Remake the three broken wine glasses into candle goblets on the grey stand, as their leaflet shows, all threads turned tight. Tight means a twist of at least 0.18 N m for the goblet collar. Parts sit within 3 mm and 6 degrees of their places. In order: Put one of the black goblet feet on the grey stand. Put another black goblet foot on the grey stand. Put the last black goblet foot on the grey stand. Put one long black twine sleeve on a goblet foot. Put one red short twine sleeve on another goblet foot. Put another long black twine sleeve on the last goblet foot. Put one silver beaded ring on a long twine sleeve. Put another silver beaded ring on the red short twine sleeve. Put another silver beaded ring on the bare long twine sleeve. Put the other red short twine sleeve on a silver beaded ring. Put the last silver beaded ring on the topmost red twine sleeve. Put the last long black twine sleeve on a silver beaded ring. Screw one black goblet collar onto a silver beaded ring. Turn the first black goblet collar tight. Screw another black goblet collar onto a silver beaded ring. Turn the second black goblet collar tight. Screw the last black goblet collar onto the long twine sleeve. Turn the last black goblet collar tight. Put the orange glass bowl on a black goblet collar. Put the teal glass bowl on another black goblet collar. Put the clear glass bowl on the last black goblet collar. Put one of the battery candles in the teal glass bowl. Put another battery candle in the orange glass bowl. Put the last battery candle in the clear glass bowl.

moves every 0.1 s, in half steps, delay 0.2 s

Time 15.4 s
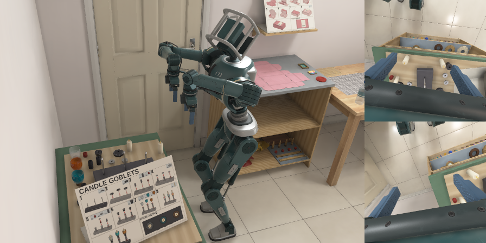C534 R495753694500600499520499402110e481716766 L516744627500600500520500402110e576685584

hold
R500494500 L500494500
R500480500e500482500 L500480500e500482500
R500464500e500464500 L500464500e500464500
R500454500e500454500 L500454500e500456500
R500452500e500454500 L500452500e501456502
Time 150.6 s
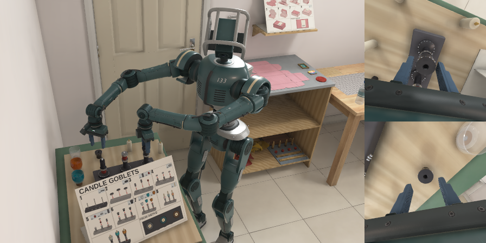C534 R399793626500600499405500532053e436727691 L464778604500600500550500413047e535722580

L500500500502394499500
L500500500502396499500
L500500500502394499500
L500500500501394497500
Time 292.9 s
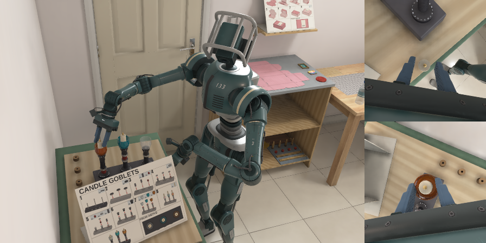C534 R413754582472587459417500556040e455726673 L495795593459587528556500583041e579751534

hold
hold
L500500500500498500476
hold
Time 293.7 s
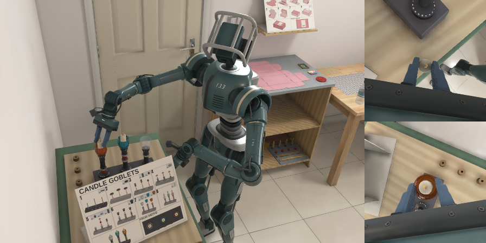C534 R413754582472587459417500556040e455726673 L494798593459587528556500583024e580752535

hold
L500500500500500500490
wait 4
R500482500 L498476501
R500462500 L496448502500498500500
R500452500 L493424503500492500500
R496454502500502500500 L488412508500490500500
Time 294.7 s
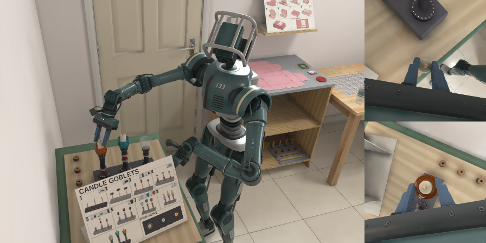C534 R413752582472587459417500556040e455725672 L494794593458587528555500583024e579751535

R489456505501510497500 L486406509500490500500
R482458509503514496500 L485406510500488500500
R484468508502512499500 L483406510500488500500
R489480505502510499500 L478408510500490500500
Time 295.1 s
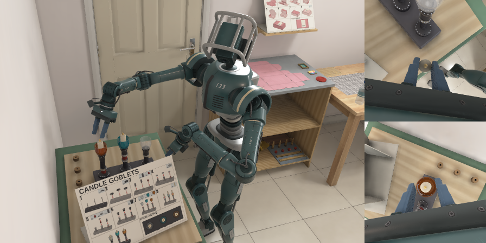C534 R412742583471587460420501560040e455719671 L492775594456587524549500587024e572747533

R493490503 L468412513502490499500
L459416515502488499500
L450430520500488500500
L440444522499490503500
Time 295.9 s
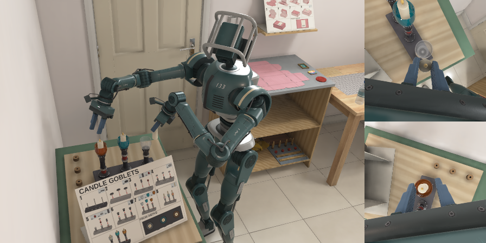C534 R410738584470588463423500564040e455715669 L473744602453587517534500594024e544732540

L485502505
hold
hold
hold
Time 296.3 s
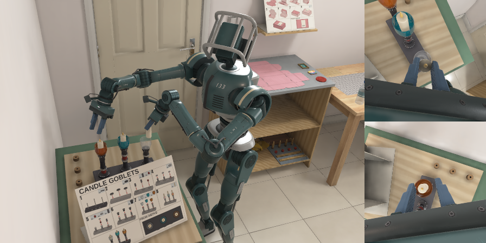C534 R410738584470588463423500564040e455715669 L467744603452586516532500595024e538730544

L492504502
L484508503
R500500500 L482512504
L485516505
L492518502
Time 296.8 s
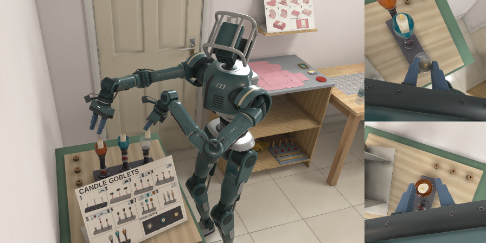C534 R410738584470588463423500564040e455715669 L465745604452586516532500595024e538731545

L498520501
L500530500
L500540500
L500546500
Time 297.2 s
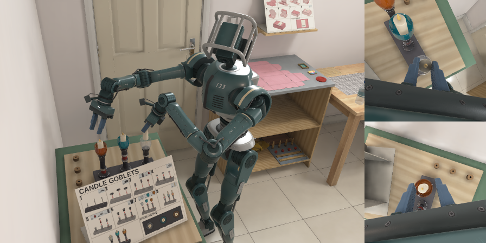C534 R410738584470588463423500564040e455715669 L463749604452586516533500595024e537733546

L500544500
L500530500
L500514500500500500516
L500504500
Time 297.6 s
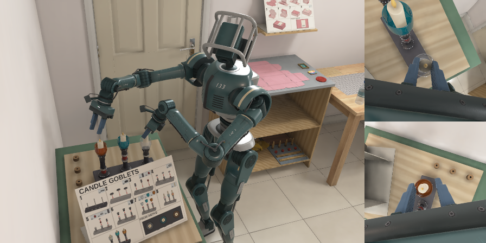C534 R410738584470588463423500564040e455715669 L463758604452586517532500595024e540737546

hold
hold
hold
hold
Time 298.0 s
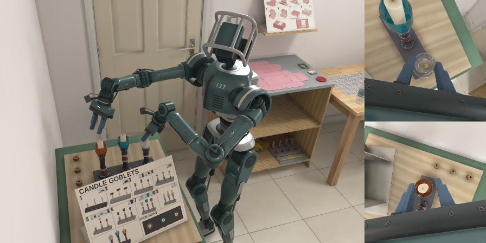C534 R410738584470588463423500564040e455715669 L463760604452586517532500595040e540738546

R501480517501500502540 L500472500
R502460537501500502540 L503446496500500500540
R501440553500500500540 L512440488500500500540
R501430562500500500540 L524446475500500500540
R502430559500500500540 L540446454499500498540
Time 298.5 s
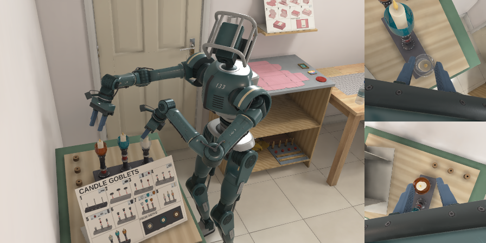C534 R410734588469588463423499564050e454714672 L463754604452586517532500595041e539735545

R501440553499500498540 L553444439499500498540
R500456538499500498533 L557442435498500501540
R500472524 L560444436500500500533
R502488513 L558450441
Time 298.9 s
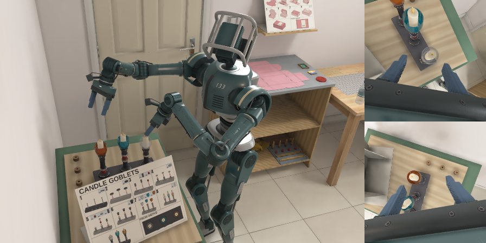C534 R410718602469587463423500564091e451708683 L473740593452586516532500595081e548728536

L551458449
L537468462
L524480475
L510492489
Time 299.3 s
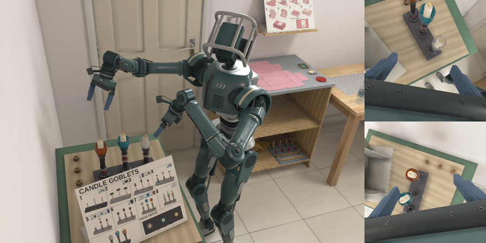C534 R410715604469588463423500564110e451707684 L484731582452586516532500595110e557725531

L503498496
hold
hold
hold
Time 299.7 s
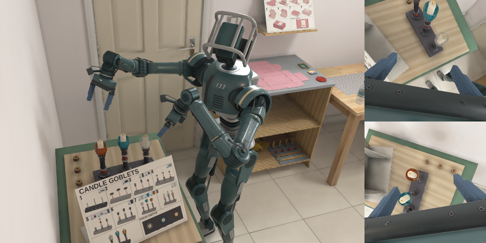C534 R410715604469588463423500564110e451707684 L487728579453586517532500595110e560724529

hold
hold
hold
hold
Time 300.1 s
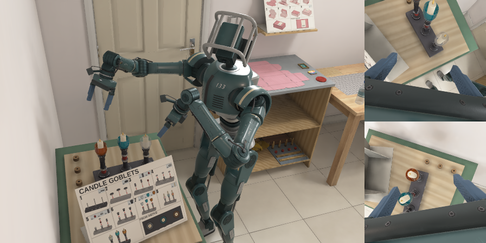C534 R410715604469588463423500564110e451707683 L487728579453587516532500595110e560724529

hold
hold
hold
hold
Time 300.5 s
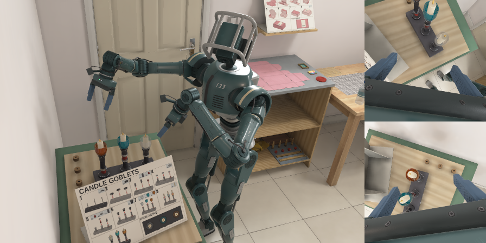C534 R410715604469588463423500564110e451707683 L487728579453587516532500595110e560724529

done
